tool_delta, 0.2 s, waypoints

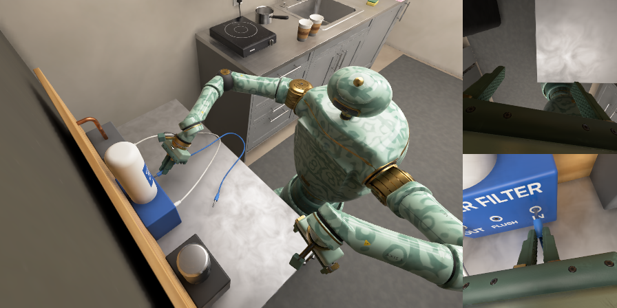R -250 785 503, -55 70 -46, -64 0 76, 10. L 229 673 180, 10 99 5, -45 0 89, 110. Base. Camera 869, 1 80 60, 100 -2 0

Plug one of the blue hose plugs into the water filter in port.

R504500504500500500490 L500500500 B500500500
